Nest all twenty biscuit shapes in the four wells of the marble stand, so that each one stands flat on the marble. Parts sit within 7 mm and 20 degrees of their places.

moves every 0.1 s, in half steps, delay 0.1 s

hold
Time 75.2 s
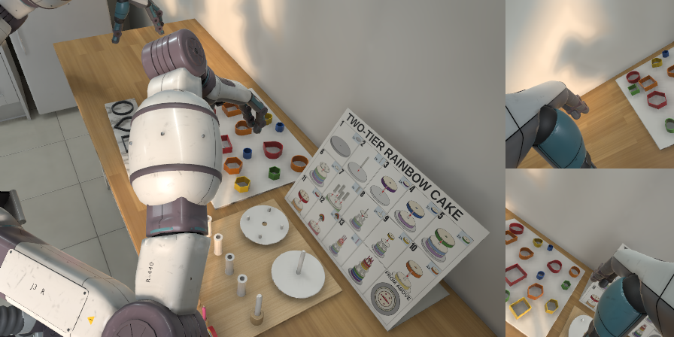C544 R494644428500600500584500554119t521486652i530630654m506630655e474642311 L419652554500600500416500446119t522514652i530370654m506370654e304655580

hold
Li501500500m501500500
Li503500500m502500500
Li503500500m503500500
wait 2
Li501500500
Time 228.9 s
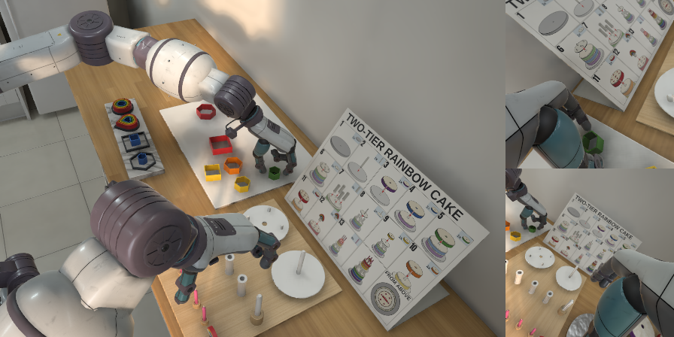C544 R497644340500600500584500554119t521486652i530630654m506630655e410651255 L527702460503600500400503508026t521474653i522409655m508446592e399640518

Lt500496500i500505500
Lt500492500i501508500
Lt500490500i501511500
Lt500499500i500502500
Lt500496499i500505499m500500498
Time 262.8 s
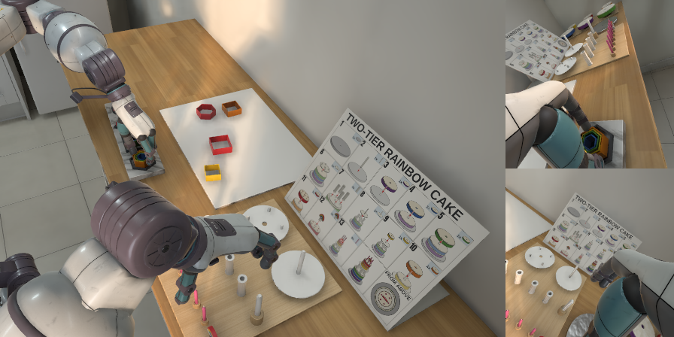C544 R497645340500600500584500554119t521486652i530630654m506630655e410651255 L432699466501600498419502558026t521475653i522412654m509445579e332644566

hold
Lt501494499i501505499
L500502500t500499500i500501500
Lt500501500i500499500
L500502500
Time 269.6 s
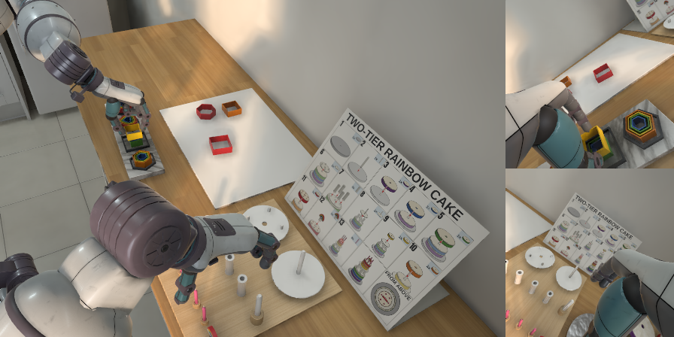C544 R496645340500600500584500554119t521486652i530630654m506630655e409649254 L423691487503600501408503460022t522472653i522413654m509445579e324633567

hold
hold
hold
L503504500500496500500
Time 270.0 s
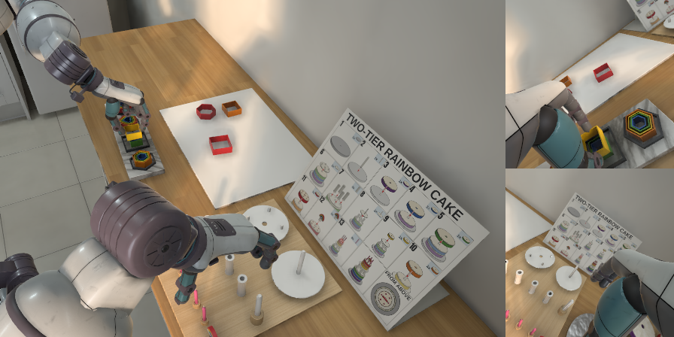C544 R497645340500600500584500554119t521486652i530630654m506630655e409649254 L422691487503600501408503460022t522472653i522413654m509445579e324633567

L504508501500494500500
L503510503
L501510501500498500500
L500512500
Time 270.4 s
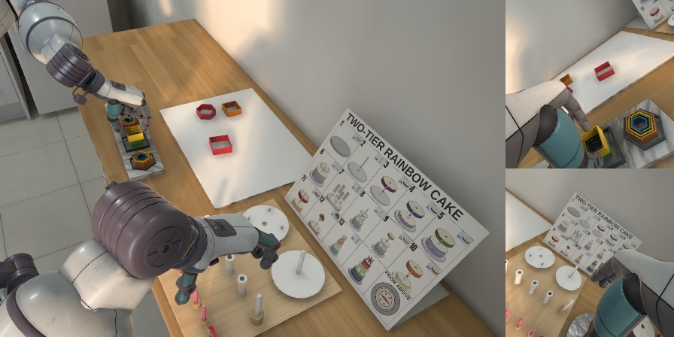C544 R497645340500600500584500554119t521486652i530630654m506630655e409649254 L423693487503600501409503458022t522472653i522413654m509445579e326634567

L500512500
L500510500
L497510500
L497512500500502500500
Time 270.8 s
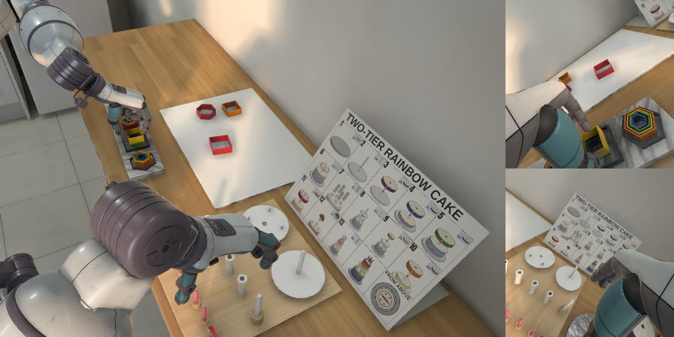C544 R497645340500600500584500554119t521486652i530630654m506630655e409649254 L423695487503600501410503457022t522472653i522413654m509445579e326635567

L499512499
L500512500
L500512500
L500512500e501496499
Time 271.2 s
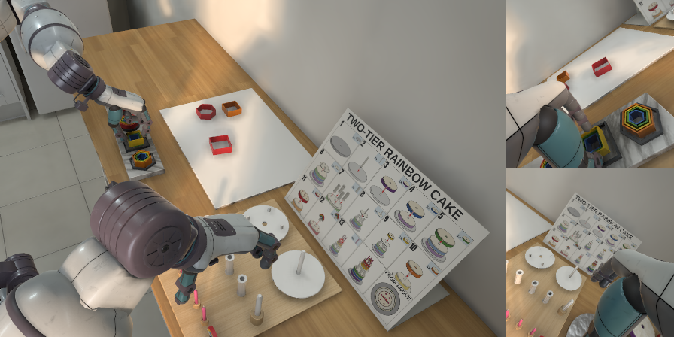C544 R497645340500600500584500554119t521486652i530630654m506630655e409649254 L423698487503600501409503458022t522472653i522413654m509445579e326637567

Re504506501 L500512500e504498501
L500508500
L500500500
hold
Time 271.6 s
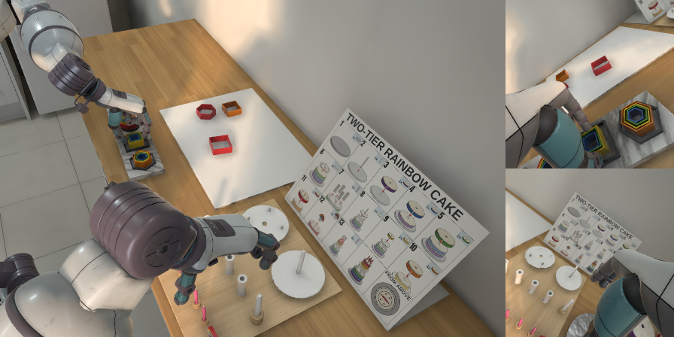C544 R496645340500600500584500554119t521486652i530630654m506630655e410650254 L423699487503600501409503458022t521471653i522413654m509445579e326637567

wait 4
L500502500t501493499i501507499m500499500
Lt500497500i500503500
Lt500501500i500499500m500501500
Lm500501500
Lt500501500i500499500
Lt500501500
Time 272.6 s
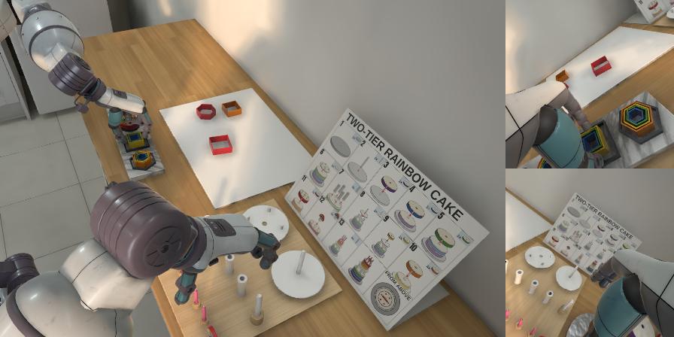C544 R497645340500600500584500554119t521486652i530630654m506630655e410650254 L423699487503600501409503458024t521473653i522411655m509446579e326637567

Lt500503500i500498500
L500498500t500507500i499494500m500500503
L500482500t500511500i499490500m500500507
L500466500m500499509
L506458503t500505500m500500508
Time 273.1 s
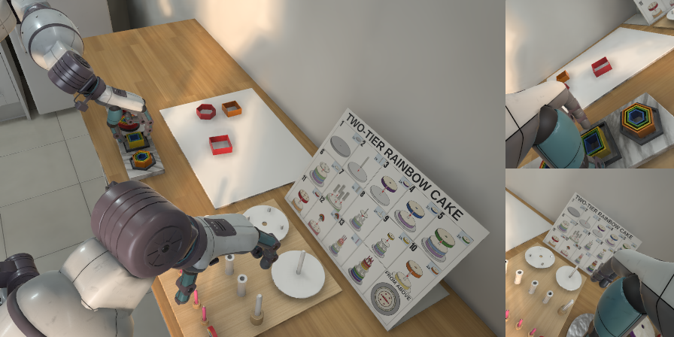C544 R497645340500600500584500554119t521486652i530630654m506630655e410650254 L423696487503600501409503458036t521481653i521403655m509446584e326637567

L516458512t500501500m499500506e501472496
Re497496497 L541462530501498501500m499500504e507478493
L568470547m500500503e514484494
L590486562e521502495
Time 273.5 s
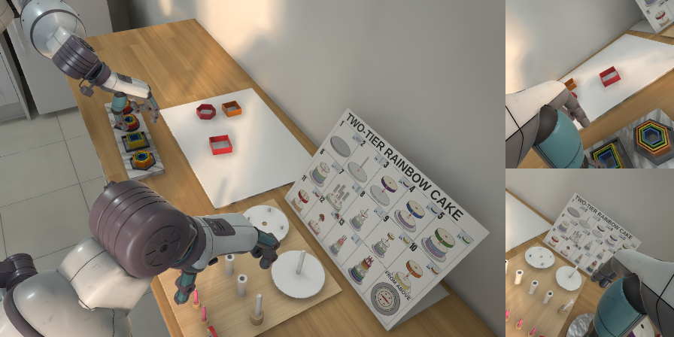C544 R496645340500600500584500554119t521486652i530630654m506630655e409649254 L429688491502600501409502458040t521484653i521401655m508446592e326631566

L607488573499498499500m500500501e528504493
L610500575e539508490
L610500578501498499500e542510490
L610500578e549506486
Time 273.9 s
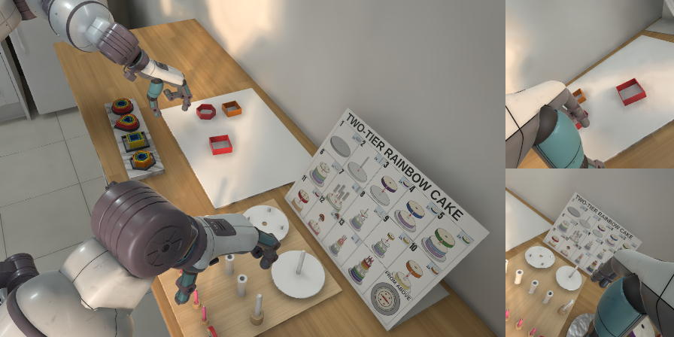C544 R497645340500600500584500554119t521486652i530630654m506630655e410650254 L452686507501600500410501457040t521484653i521401655m508446593e333632565

L612504577e553510484
L612506577501498496500e556512481
L607512575e561518478
L599518567500498497500e556520478
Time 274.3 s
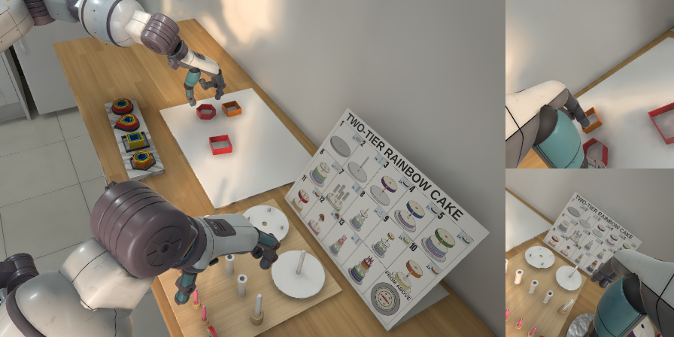C544 R497645340500600500584500554119t521486652i530630654m506630655e410650254 L476687523501600500410501456040t521484653i521401655m508446593e345634561

L583522558e554516477
L560522542503498497500
L535522524
L516514512
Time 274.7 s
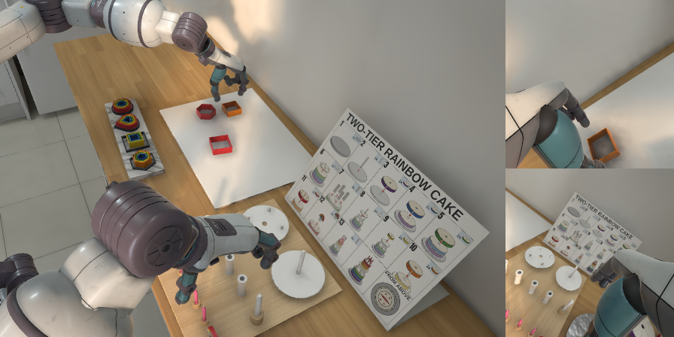C544 R497645340500600500584500554119t521486652i530630654m506630655e409649254 L492691534500600500411500455040t521484653i521401655m508446593e356637556

hold
hold
hold
L501516496
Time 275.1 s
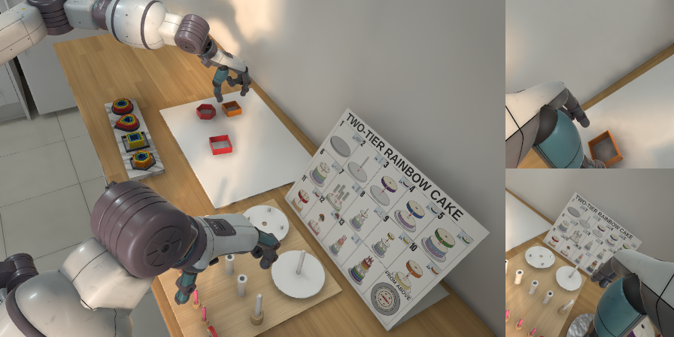C544 R497645340500600500584500554119t521486652i530630654m506630655e409649254 L493692535501600501411502455040t521484653i521401655m508446593e358638555

L503532491
L501536493
L501530499501498499500
L499526501
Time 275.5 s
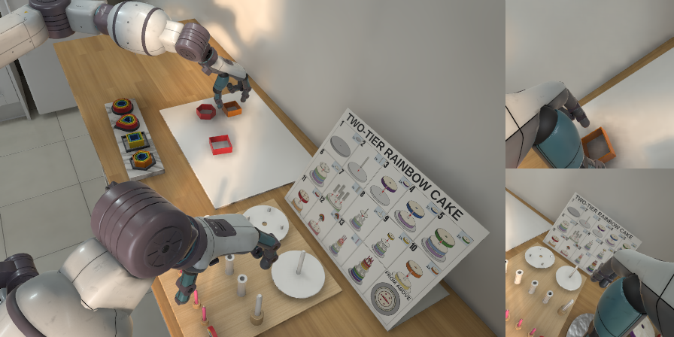C544 R497645340500600500584500554119t521486652i530630654m506630655e409649254 L494697534502600501411502455040t521484653i521401655m508446593e358641555

L497526500e499504501
L500516500e500500500
hold
hold
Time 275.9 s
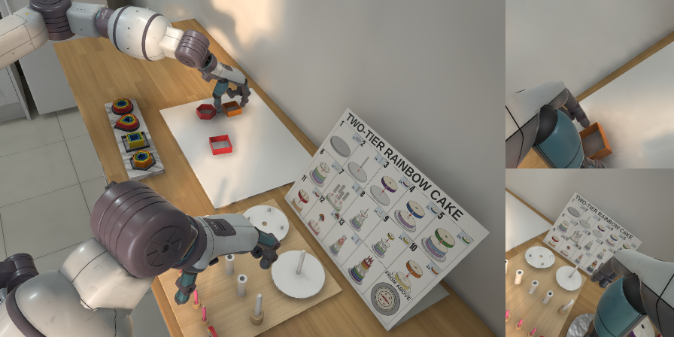C544 R497645340500600500584500554119t521486652i530630654m506630655e409649254 L494702534502600501411503454040t521484653i521401655m508446593e358642556

hold
Lt500498500i500502500
Lt500495500i500505500
Lt500491500i501509500
Lt500490500i500505500
Lt500496500i501505500
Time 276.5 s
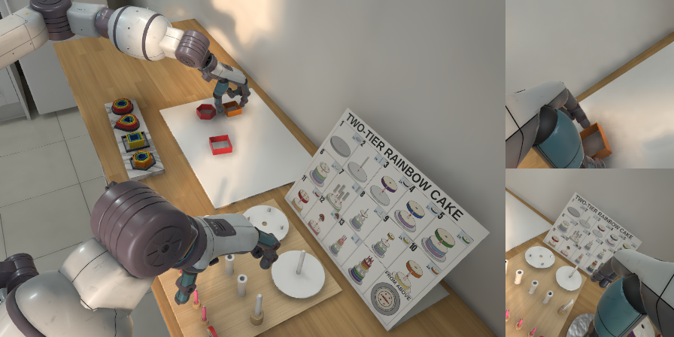C544 R497645340500600500584500554119t521486652i530630654m506630655e409649254 L494702534502600501411503454034t521479653i521405655m508446593e358642556

Lt500501500i500502500
Lt501499499i501506499m500500498
Lt501494499i501509499m500501496
L500498500t501491499i501509499
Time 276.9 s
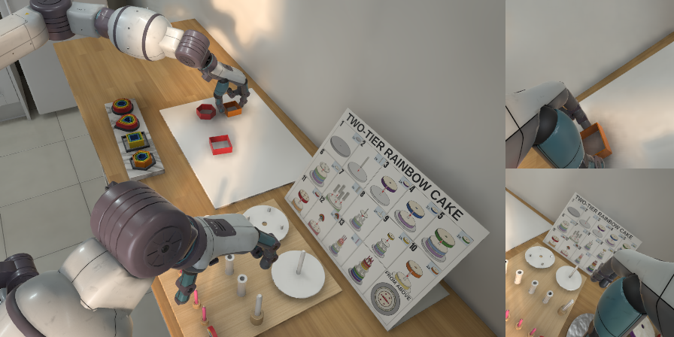C544 R497645340500600500584500554119t521486652i530630654m506630655e409649254 L494702534502600501411503454030t521477653i522408655m508446592e358642556

L500480500t500490499i501509499m500500496
L500460500t500489499m500500496
L494450497i501510499m500500496
L484454491499502501500m500500496
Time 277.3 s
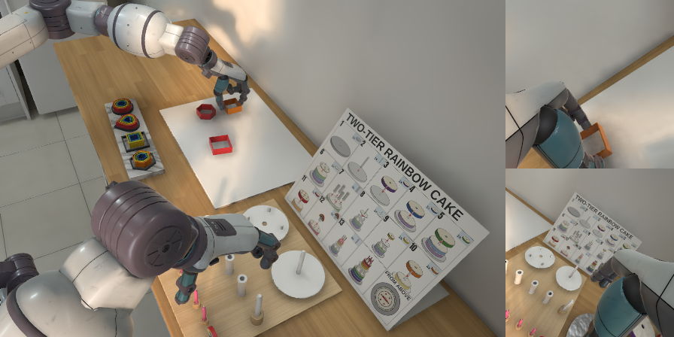C544 R497645340500600500584500554119t521486652i530630654m506630655e409649254 L494697534502600501411503454028t521476653i522410655m508446587e358641555

L459460473e469474512
L433466454500502500500i501510498m500500496e454476520
L409478440500502500500e440484526
L394492429m500499497e433488528
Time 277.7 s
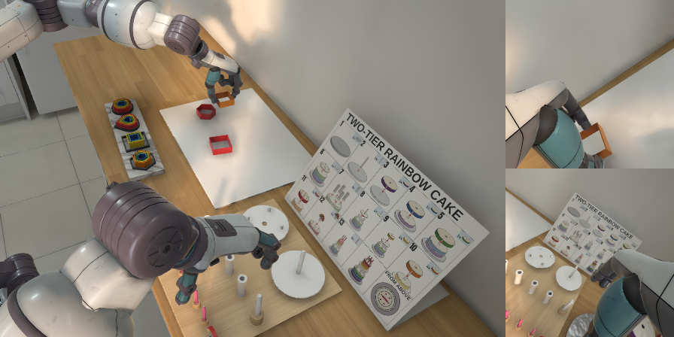C544 R497645340500600500584500554119t521486652i530630654m506630655e410650254 L485689529502600501411503455028t521476653i522410655m508446583e352636558

L388498426499504501500e437488523
L390500425e440490521
L390502425t501491499m500499498e445490518
L388502423499504504500e451494514
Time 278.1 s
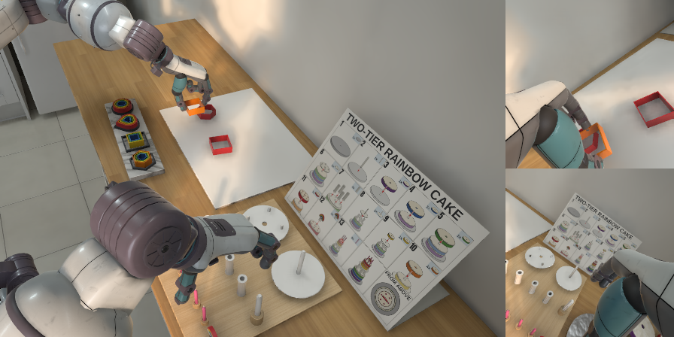C544 R497645340500600500584500554119t521486652i530630654m506630655e410650254 L465687515504600501410504457028t521476653i522410655m508445580e338634563

L387502425e457494511
L388506426499502504500e461492510
L401510433497502503500e470492505
Re500498500 L416516441
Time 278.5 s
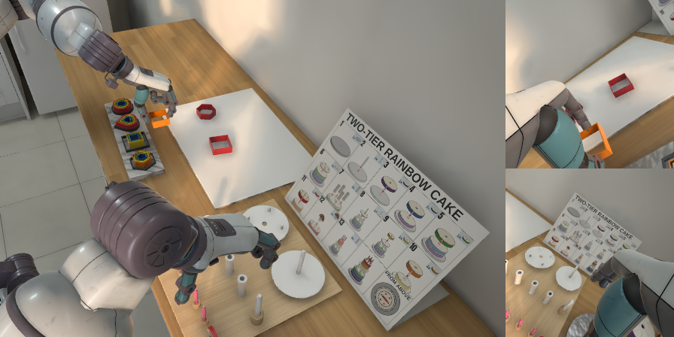C544 R497645340500600500584500554119t521486652i530630654m506630655e410650254 L437688497504600501409504458029t521476653i522410655m508444578e328632566

L439514457499502504500
L459514473
L481510488
L496502496
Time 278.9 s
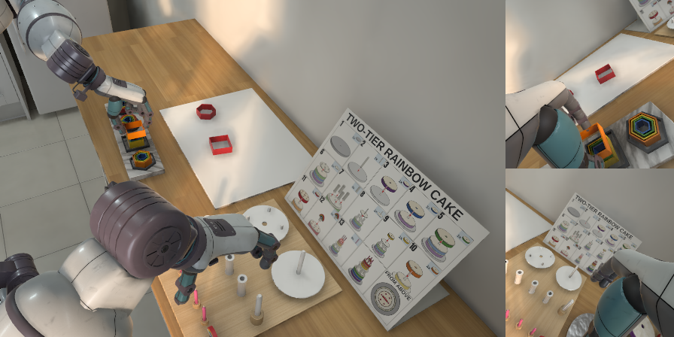C544 R497645340500600500584500554119t521486652i530630654m506630655e410650254 L423691487503600501409503460029t521476653i522410655m508444578e324632567

hold
hold
hold
L503504500500498500500
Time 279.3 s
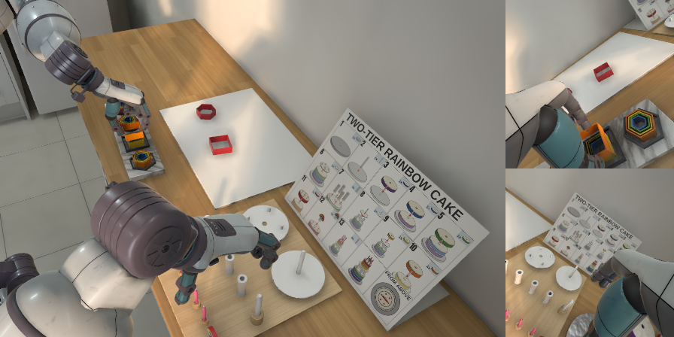C544 R497645340500600500584500554119t521486652i530630654m506630655e410650254 L423691487502600501409502460029t521476653i522410655m508444578e325632567

L506510500500496500500
L503512500500496500500
L500512500
L500512500
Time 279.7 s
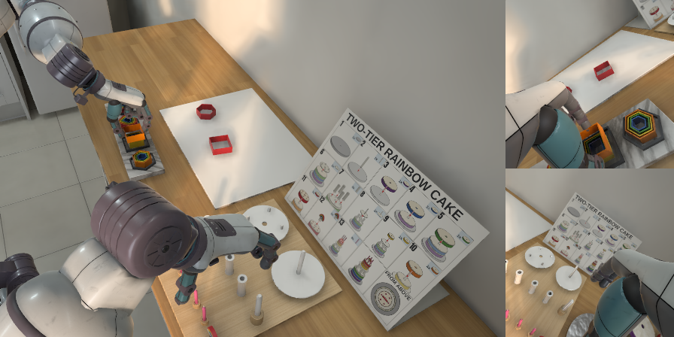C544 R497645340500600500584500554119t521486652i530630654m506630655e410650254 L423693487502600501409502458029t521476653i522410655m508444578e326633567

L500512500
L500512500
L499512499500502500500
L499510499
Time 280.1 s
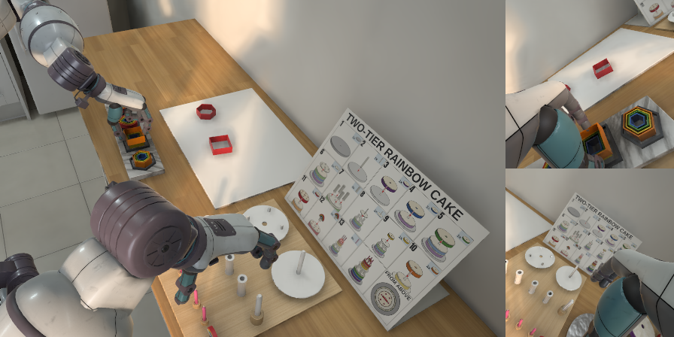C544 R497645340500600500584500554119t521486652i530630654m506630655e410650254 L423696487502600501409502458029t521476653i522410655m508444578e327635567

L500510500
L500512500
L500512500
L500512500
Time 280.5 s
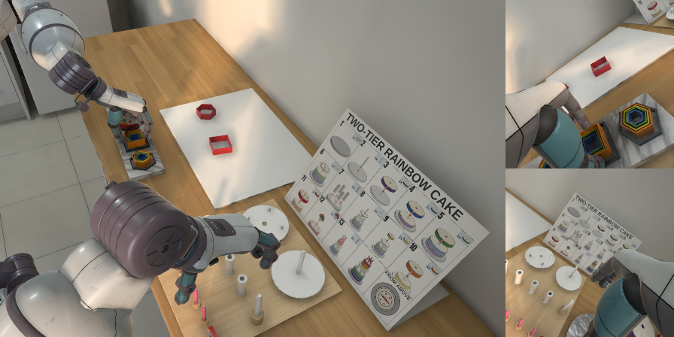C544 R497645340500600500584500554119t521486652i530630654m506630655e410650254 L423698486502600501409502458029t521476653i522410655m508444578e327636567

L500512500
L500508500
L500498500
hold
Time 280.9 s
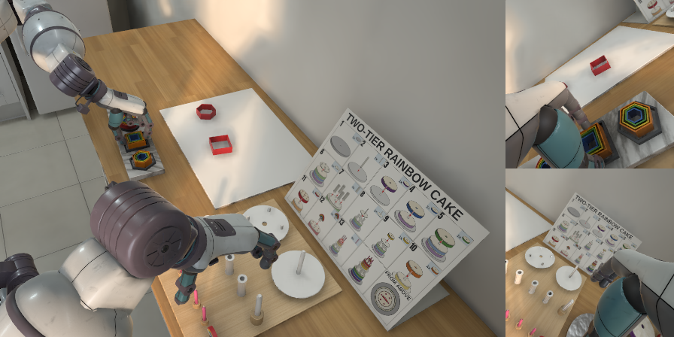C544 R497645340500600500584500554119t521486652i530630654m506630655e410650254 L423699487502600501409502458029t521476653i522410655m508444578e327638567

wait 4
L500500500t501494499i501506499
L500502500t500499500i500501500
Lt500501500i500499500
hold
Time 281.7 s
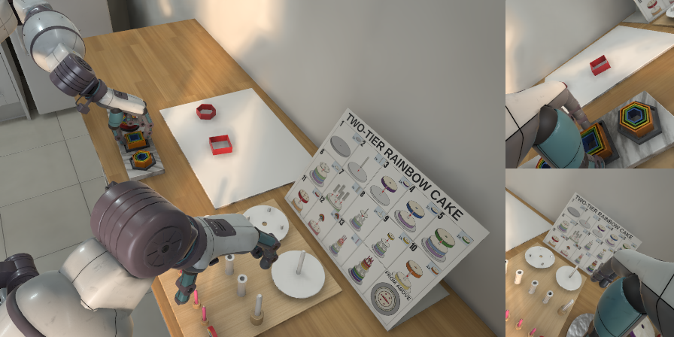C544 R497645340500600500584500554119t521486652i530630654m506630655e410650254 L423699487502600501409502458030t522477653i522409655m508444578e327638567

Lt500501500i500499500
Lt500501500i500499500
Lt500505500i500496500
L500496500t500509500i500492500m500501506
L500480500t500511500i500491500m500501507
L500462500t500505500m500500507
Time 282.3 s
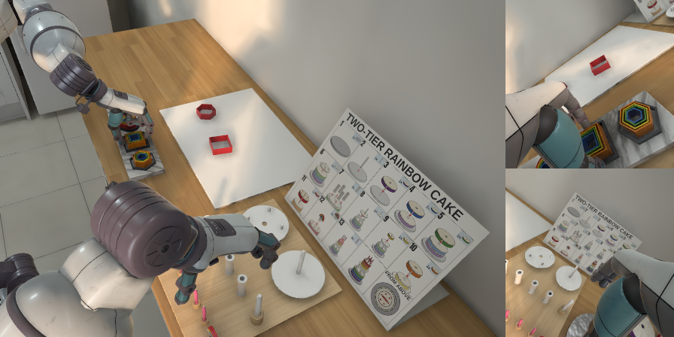C544 R497645340500600500584500554119t521486652i530630654m506630655e410650254 L423699487502600500409502458037t521482654i522404655m508445579e327637567

L504458504500508500500m500500508
L513460512500516500500t500499500m500500507
L534464531500524500500m500501506e469486504
L556470549500534500500m500500503
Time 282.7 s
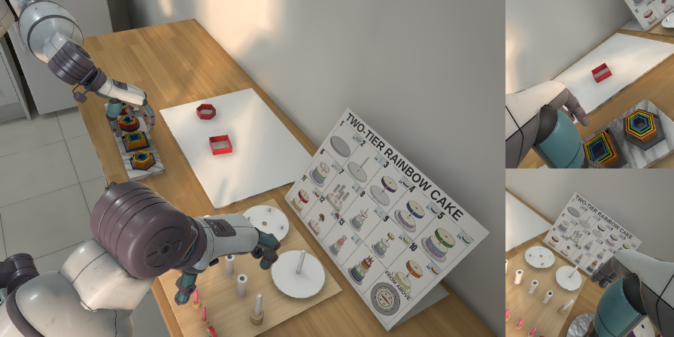C544 R497645340500600500584500554119t521486652i530630654m506630655e410650254 L425691488502600501407502464045t521487653i522398655m508445590e324634567

L576480568500542500500
L589492580499546499500e489520503
L595500583499548499500e506522503
L595502583500548497500e523524499
